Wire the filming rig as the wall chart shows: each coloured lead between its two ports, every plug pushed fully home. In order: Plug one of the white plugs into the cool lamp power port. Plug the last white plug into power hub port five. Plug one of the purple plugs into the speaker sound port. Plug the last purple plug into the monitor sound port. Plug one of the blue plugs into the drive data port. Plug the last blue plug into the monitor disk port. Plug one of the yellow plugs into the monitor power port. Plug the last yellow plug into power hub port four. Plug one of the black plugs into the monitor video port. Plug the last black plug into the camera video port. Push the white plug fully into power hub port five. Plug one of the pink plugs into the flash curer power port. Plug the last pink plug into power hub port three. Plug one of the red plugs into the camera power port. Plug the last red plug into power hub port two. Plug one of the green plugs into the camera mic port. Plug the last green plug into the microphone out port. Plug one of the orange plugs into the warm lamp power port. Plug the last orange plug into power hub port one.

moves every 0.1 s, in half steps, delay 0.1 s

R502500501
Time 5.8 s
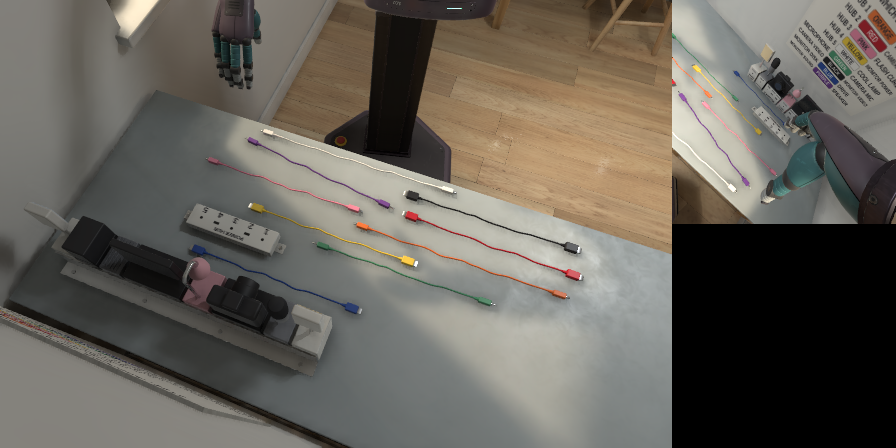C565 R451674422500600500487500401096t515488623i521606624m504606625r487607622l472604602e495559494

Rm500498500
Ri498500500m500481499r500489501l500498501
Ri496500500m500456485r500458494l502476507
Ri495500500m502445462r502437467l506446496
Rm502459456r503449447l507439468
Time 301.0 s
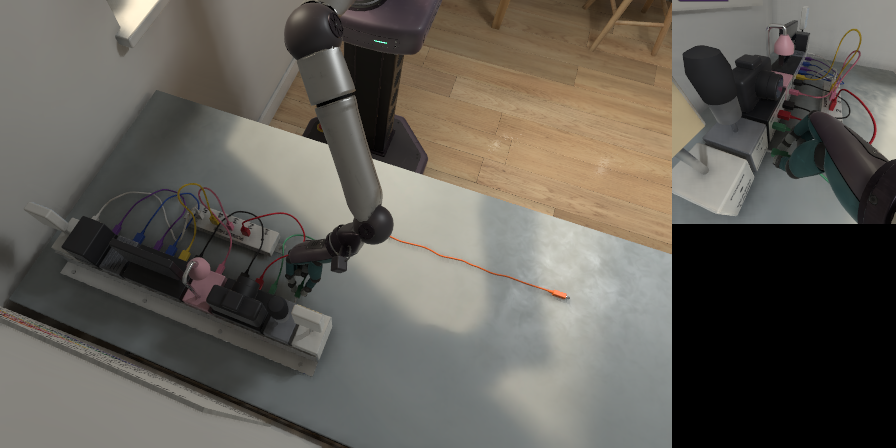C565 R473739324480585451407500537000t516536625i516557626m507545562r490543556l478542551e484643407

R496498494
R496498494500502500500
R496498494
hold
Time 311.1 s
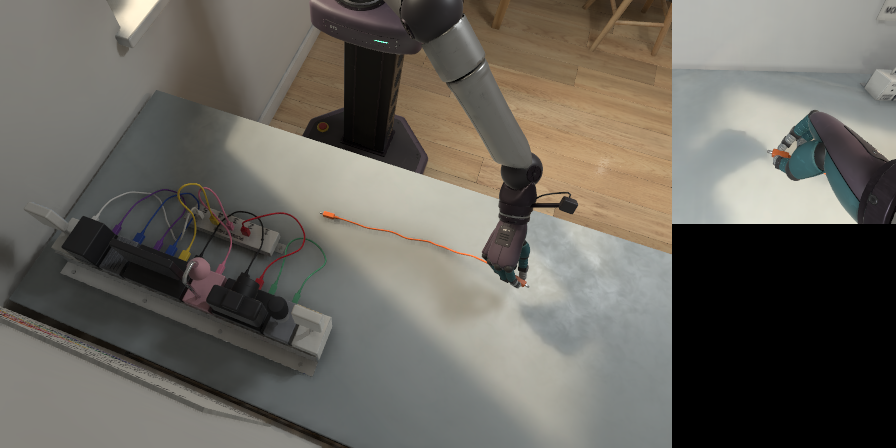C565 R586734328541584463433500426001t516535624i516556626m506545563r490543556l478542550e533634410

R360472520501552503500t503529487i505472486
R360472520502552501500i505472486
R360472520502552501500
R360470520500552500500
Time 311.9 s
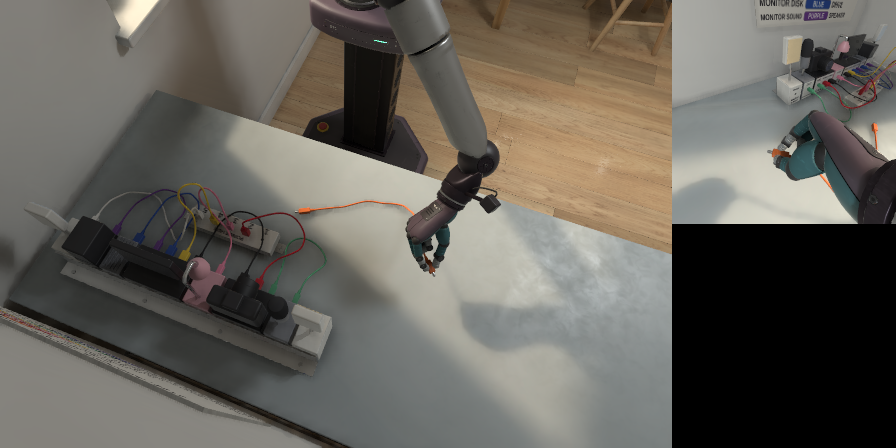C565 R539725333513584447403501477000t515536624i516556626m506545562r490543556l478542550e517620413

R360490485502550501500t503525490i505475488
R362494475502550501500t503522491i504477490
R362498471502550501500t502514495i502485494
R366498468500550500500t502513496i502486495
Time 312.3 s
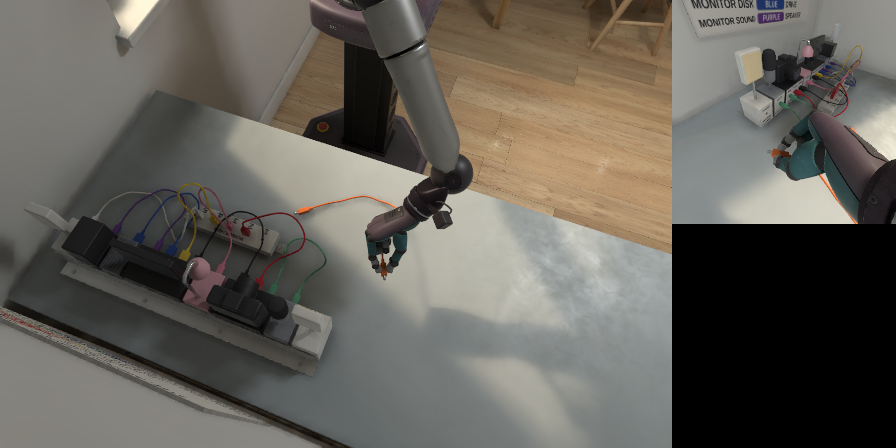C565 R514724330497585447400500506000t515536624i517556626m506545562r490543556l478542550e510620412

R370502468500548500500
R392516468500540500500
R416532468499528502500
R448548469499516502500
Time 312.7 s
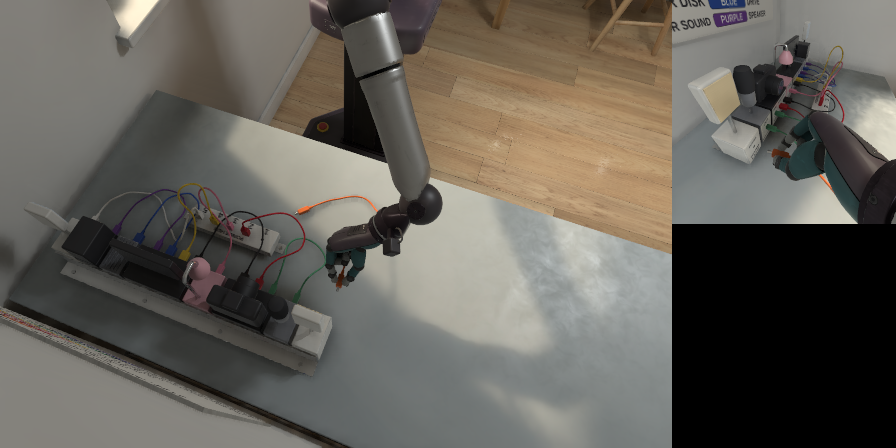C565 R493725324483585450405500532001t516535625i516556626m506545562r490543556l478542550e503628409

R469554471
R484552476
R491546481
R493534486
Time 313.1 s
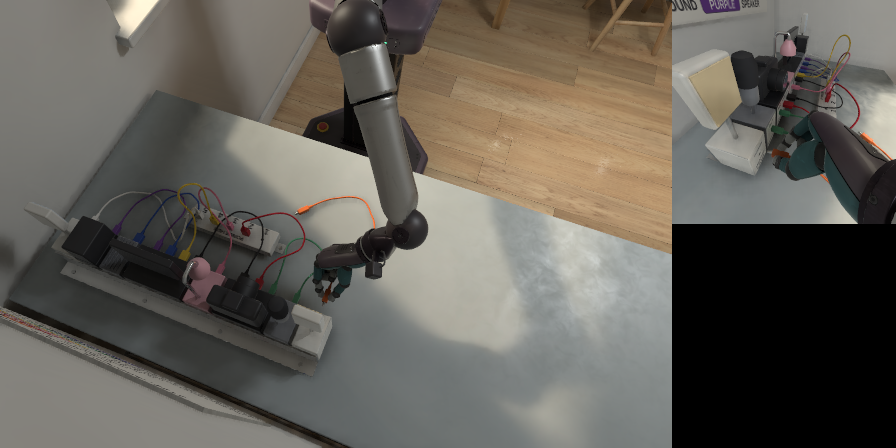C565 R488734319480585451407500537001t516535625i516556626m506545562r490543556l478542550e502639405

R495524491
hold
R498504499
hold
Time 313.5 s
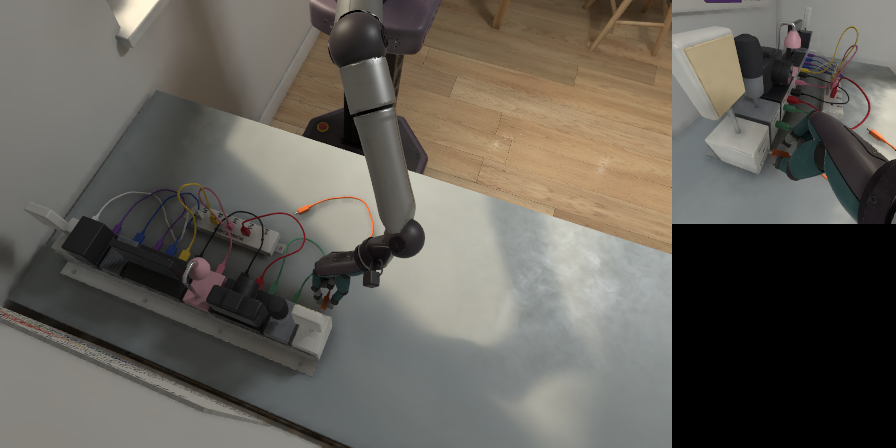C565 R487739317480585451407500537001t516535625i516556626m506545562r490543556l478542550e503645404

hold
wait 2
R498498499501504498500
R497500497501506498500
R496500494501506498500
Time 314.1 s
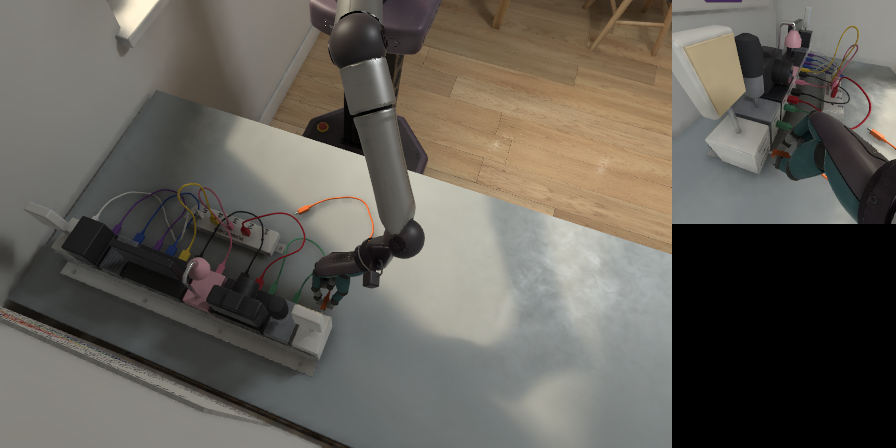C565 R487739317480585451407500537001t516535625i516556626m506545562r490543556l478542550e503646403

R496500494
R496498494500502500500
R498498495
hold
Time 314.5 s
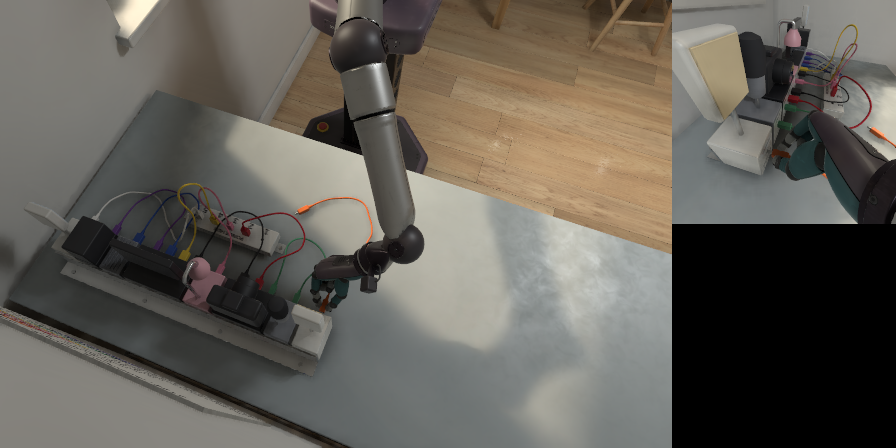C565 R486739316479585452408500540001t516535625i516556626m506545562r490543556l478542550e503648403

R498498499
Rt503516495i503485494
Rt503518494i503482493
Rt503521492i504479491
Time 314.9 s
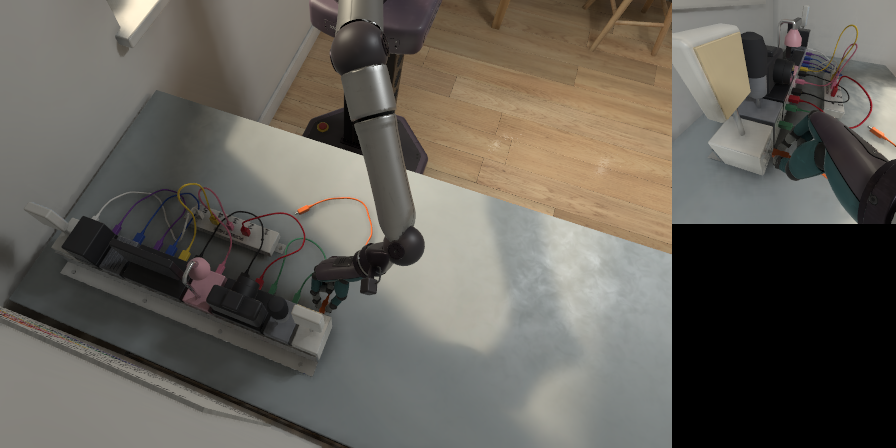C565 R486739315479585452408500540001t516535625i516557626m506545562r490543556l478542550e504649403

Rt503524491i504477490
Rt504526489i505474488
R498498499500504500500t504528488i506472486
R500498496500510500500
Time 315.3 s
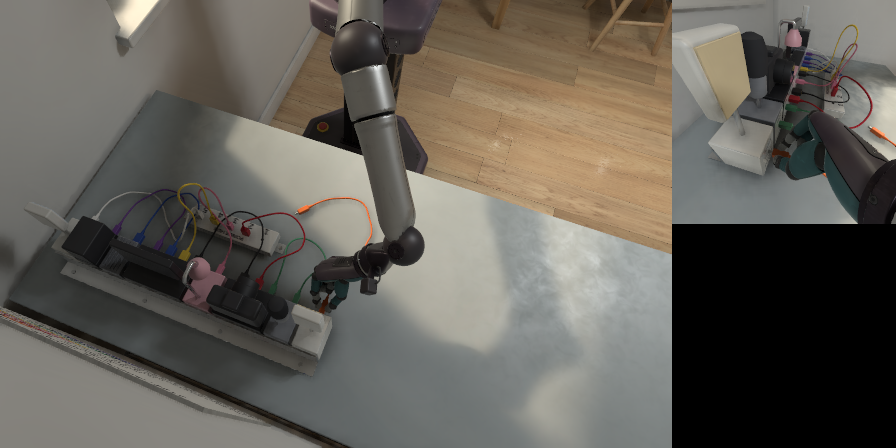C565 R486739315479585452408500540000t516536624i516556626m506545562r490543556l478542550e504649403

R503498493500518500500
R503498488500524500500
R501498487498524499500
R499498487498518499500
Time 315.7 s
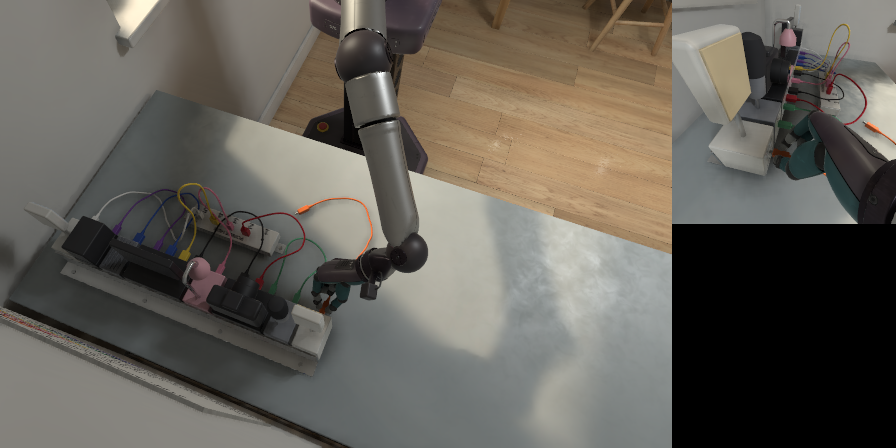C565 R487739314475585454412500548000t515536624i516557626m506545562r490543556l478542550e506655402

R497498486497510501500
R496498485
R494500484497498501500
R491498485498490499500t508524489
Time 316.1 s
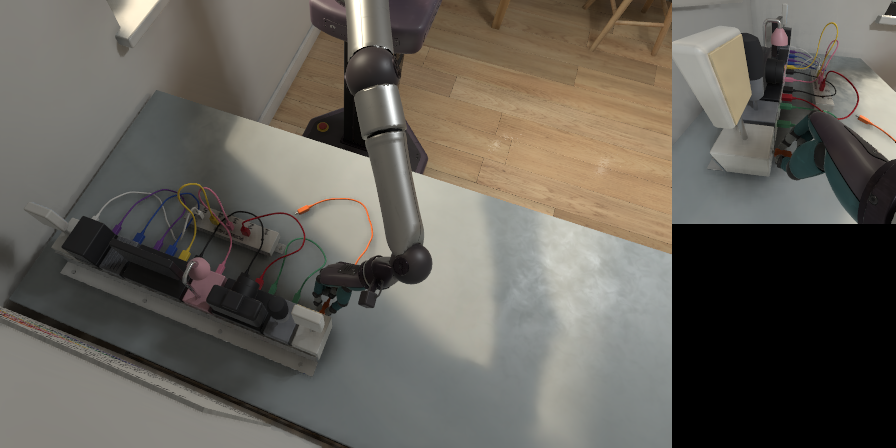C565 R487739313471585457417499555000t512538623i516558626m506545562r490543556l478542550e510664402

R490500489498488499500
R492498492498490499500
R496498494t510523490i506469485
hold
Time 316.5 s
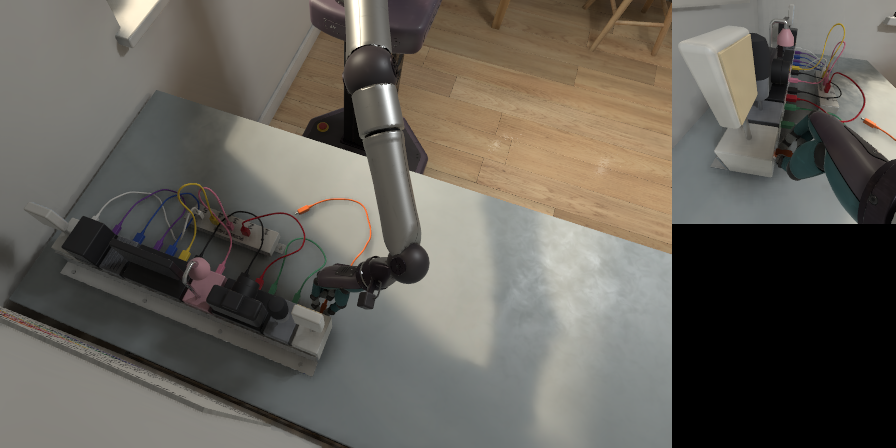C565 R486739312473585456414500551000t512539623i516559626m506545562r490543556l478542550e509662402

hold
hold
R496498494498498499500t506512496i503484494
R495498496498496499500t499500500i500499500
R497498497498494499500t500498500i500502500
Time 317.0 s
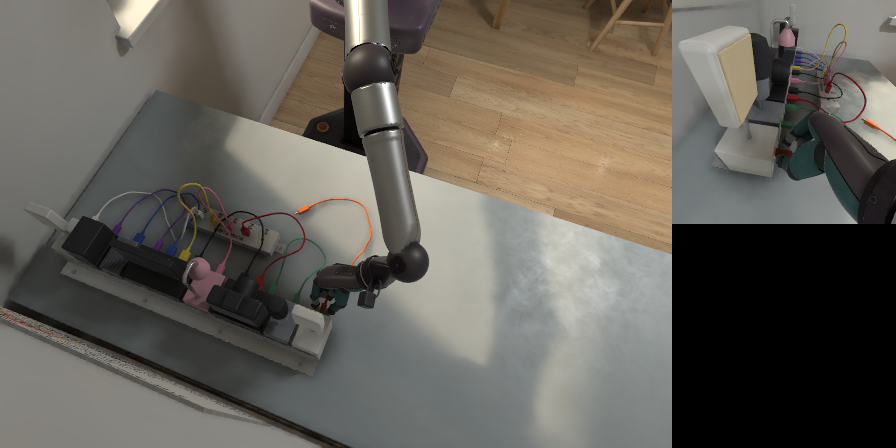C565 R486739312473585455414500551000t512539623i516559626m506545562r490543556l478542550e509661402

R496498500497492501500t500495500i499503499
R498496506499492502500t502494500i499504499m500500502r500499502l500499501
R497494507500490500500t503495501i500503499m500497504r500497503l501498505
R498484510500488500500t504496501m500499505r500498506l500498504
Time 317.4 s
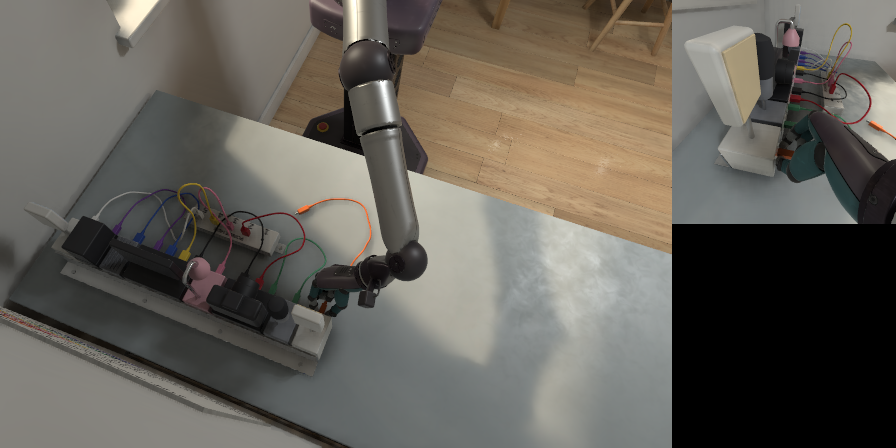C565 R486739311475585454412500547004t511535623i515563626m506545563r490543556l478542551e507658402

R499474513498486499500t504497502i500499500m500499508r500499504l501498506
R500454520498486499500
R501436529498490499500t501499500m500500505r500500502l501500504e485408515
R500418555497502501500t500501500r500500502l500500502
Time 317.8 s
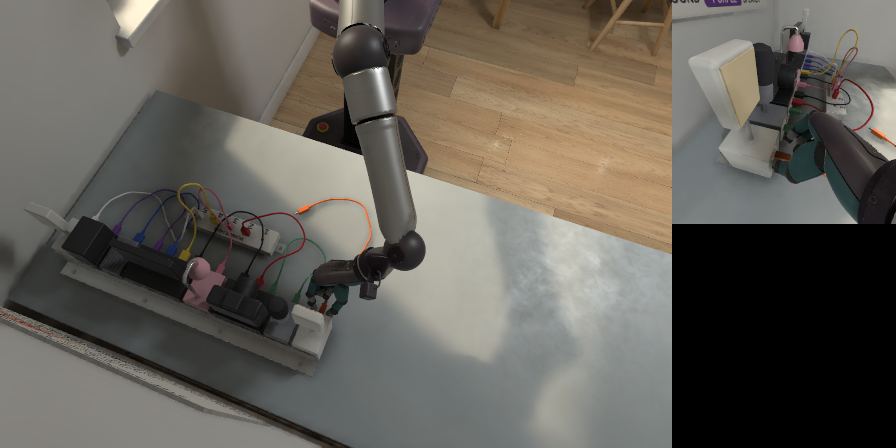C565 R486736313478585451409500540009t516530625i515564626m506543571r490541562l479539557e504649403

R495410583497516503500m500500502r500500502
R487410610494530504500t499501500r500500502l500500501
R479414628494540504500r500500502
R475432638494546504500r500500502
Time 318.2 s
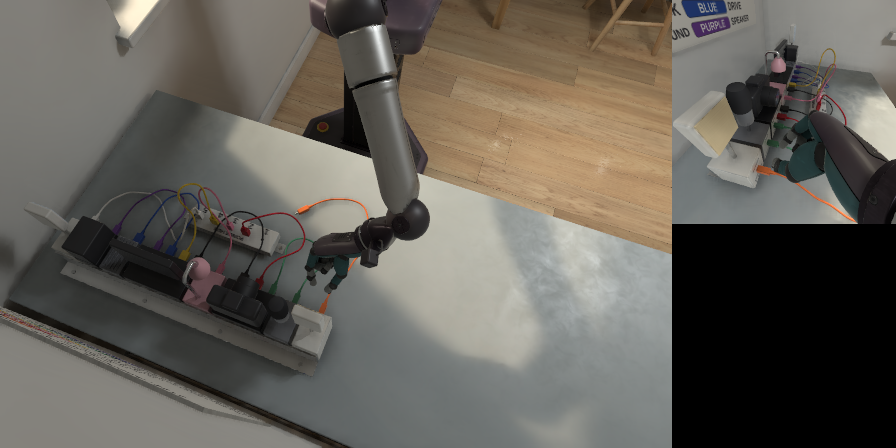C565 R485721324475583451411500545007t516531625i515563626m507543574r490540564l478539559e501629408

R475458639493548506500
R476504636493550506500
R478548632495550507500
R479580630495548507500
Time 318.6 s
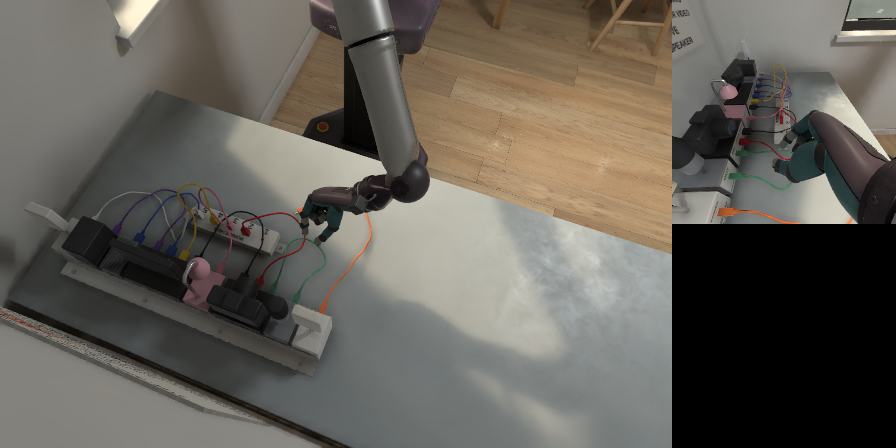C565 R481713347460580455426500567007t515531625i515563626m507543574r490540566l478539560e499616415

R478596626495546507500
R481596605497538507500
R486592579498530506500
R491574546
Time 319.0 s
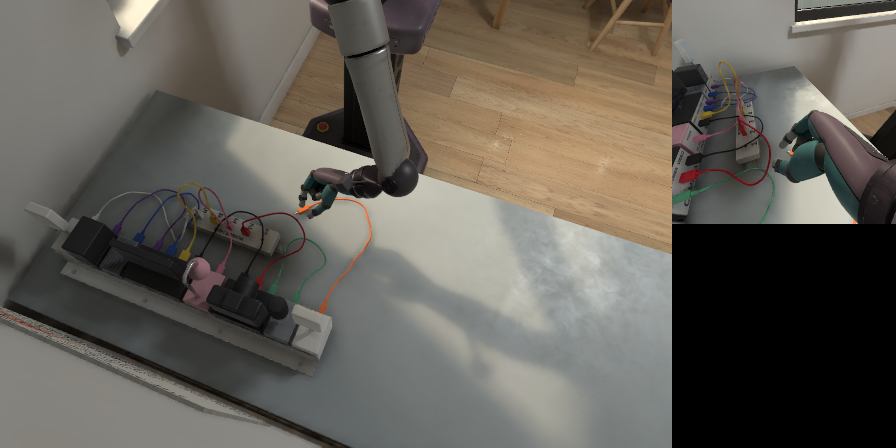C565 R477728368446577465446500584007t515531625i515563626m507543574r490540566l478539560e498621412

R496554524
R498530510
hold
hold
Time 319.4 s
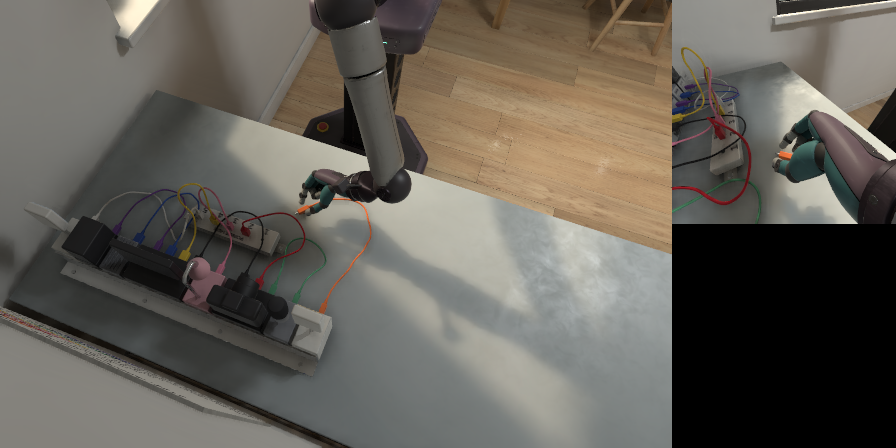C565 R476738374443576469452500588007t515531625i515563626m507543574r490540566l478539560e498628409

hold
R498506506t500495500i500504500
R495516511
R492530518
R490540522499502497500
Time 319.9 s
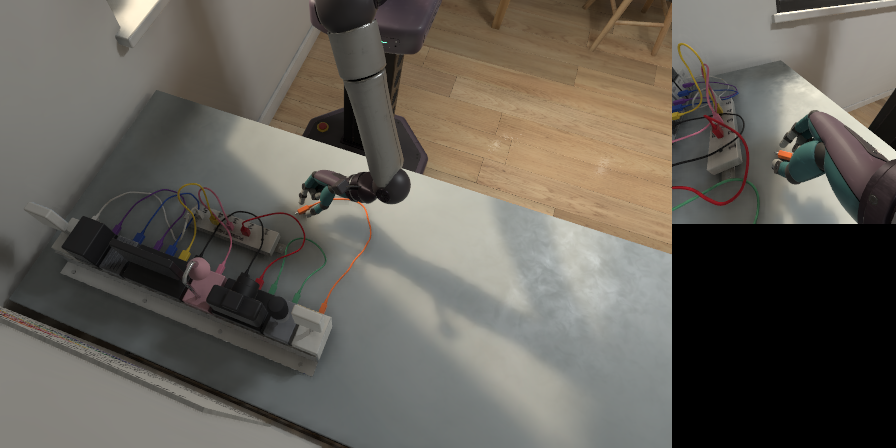C565 R475740375443576469452500588012t515528625i515566626m507543574r490540566l478539560e498629408

R491542520
R492536514
R496526509
R498516506
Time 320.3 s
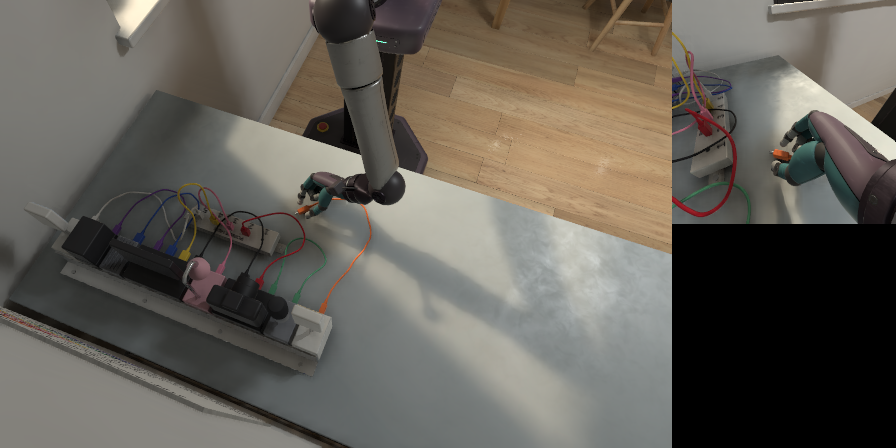C565 R474747377443577469453501588014t515526625i515567626m507543574r490540566l478539560e497633407

R499508502
hold
hold
Rt500506500i500494500
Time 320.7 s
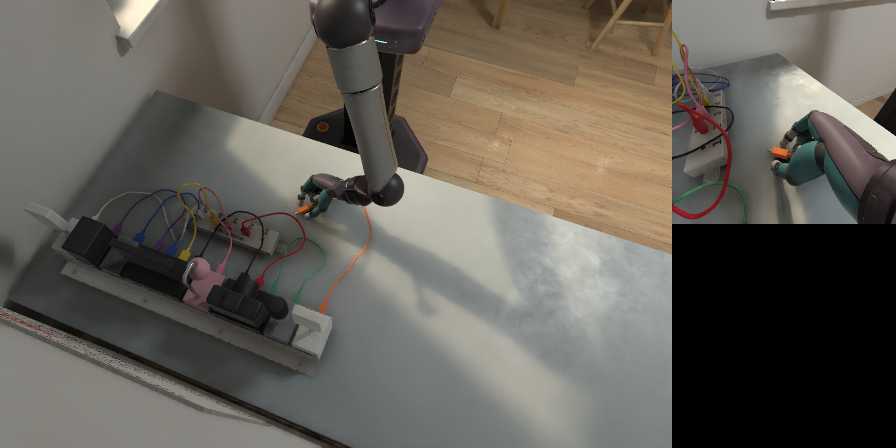C565 R474749378443576469453501588013t515527625i515567626m507543574r490540566l478539560e497635407

hold
Rt499506500i500493500
Rt499505500i500493500
Rt499505500i500493500
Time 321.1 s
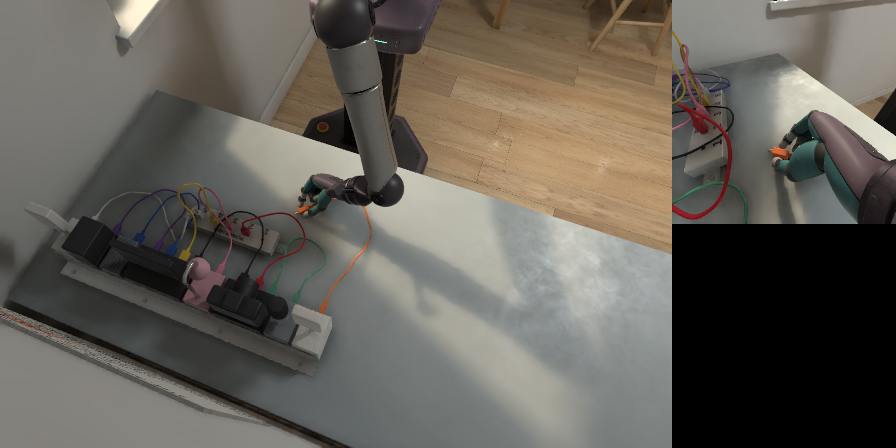C565 R474749378443576469453501588005t516532625i515562626m507543574r490540566l478539560e497635407

Rt499505499i501492499
Rt500502499i501493499
Rt500512496i502486495m500500499r500500499l500500499
Rt502522492i504477490m500500497r500500497l501500497
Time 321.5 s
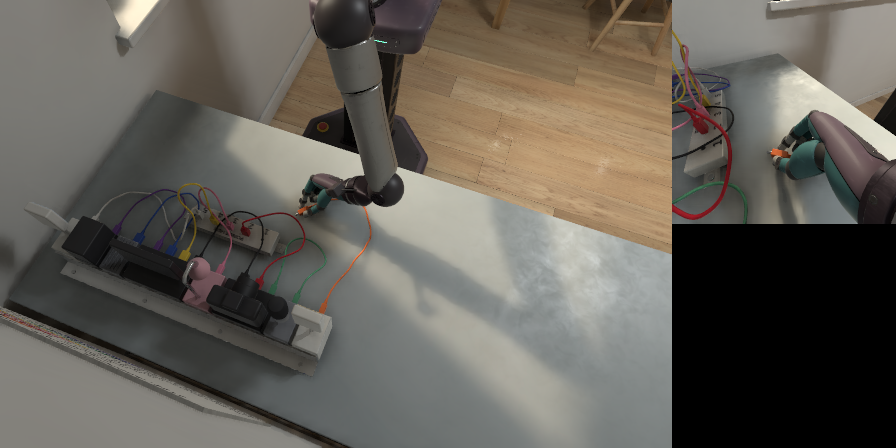C565 R474749378443576469453500588001t516534625i516558627m507543574r490540566l478539560e497635407

Rt503530487i506471485
Rm500500497r500500497
Rm500500497r500500497l501500497
Rm500500497
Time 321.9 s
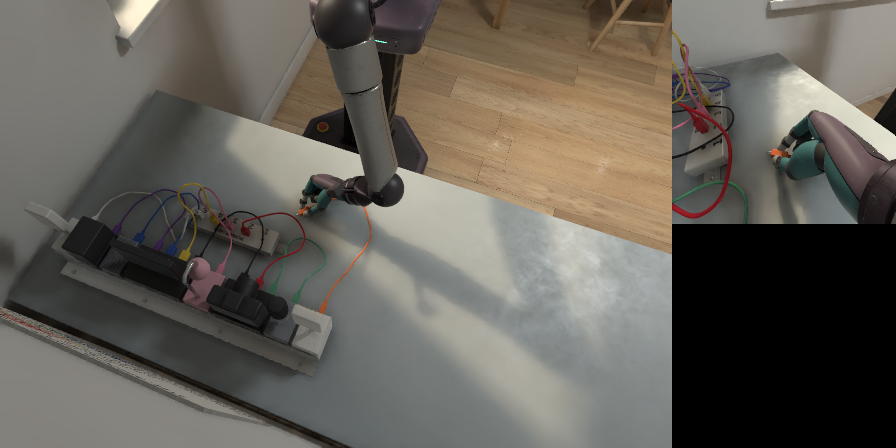C565 R474749378443576469453501588000t516535624i516556626m507543571r490540562l479539557e497635406

Rm500500497r500500497
Rm500500497r500500497l500500498
hold
Rm500500497r500501498l500501498
R498494504
R498482504
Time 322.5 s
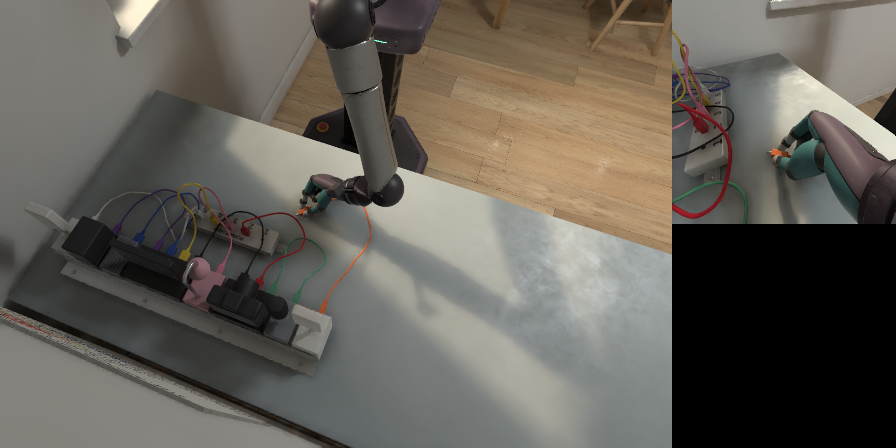C565 R474749378443576469453501588000t516535624i516556626m507544565r491541558l479540553e497635407

R498464504503494499500t503526489i505475488m500501498r499501499l500501499
R497448501505486498500t502517494i503483493r499501498e504452517
R492444499513470495500t502514495i503486495
R486454496521450492500r500501499l500501499
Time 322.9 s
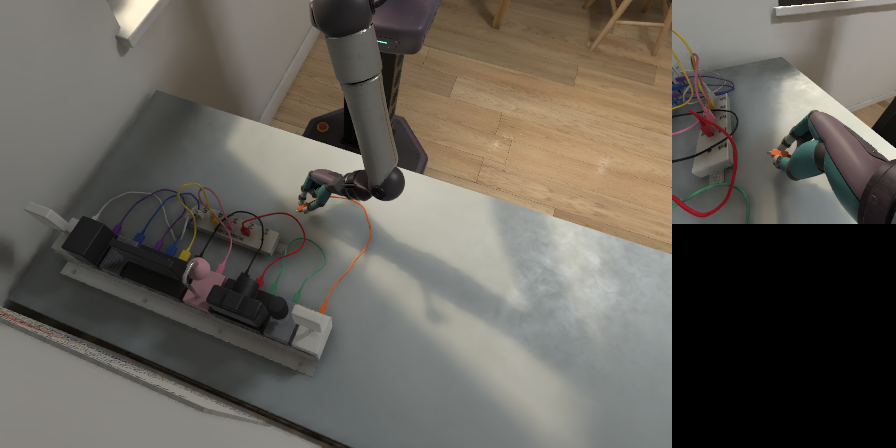C565 R474743378446578468449499586000t515535624i516557626m507545563r490542556l479541552e497630408

R483464495531434489500i502485495r500502499
R481472494537422490500
R480476491540418493500
R480478491540416498500
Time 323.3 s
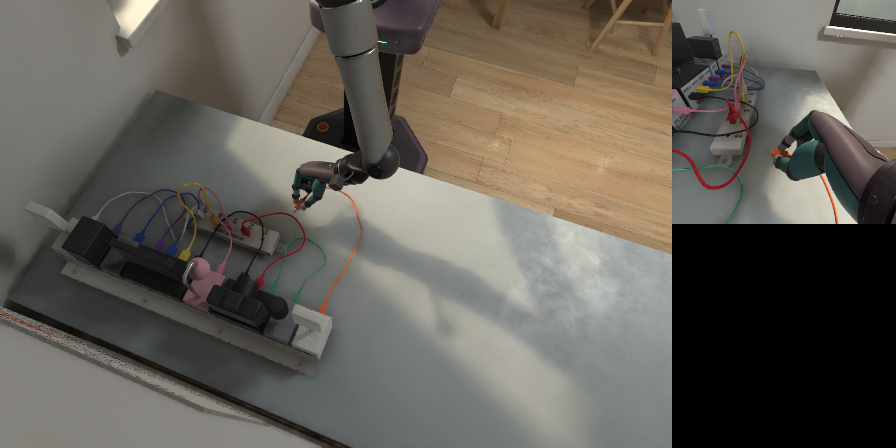C565 R472738376464586465420490559000t516536624i516557626m507545563r490543555l478542551e495620413

R481478489539416501500
R482476490539416506500
R483476488537414510500
R483476488538414514500
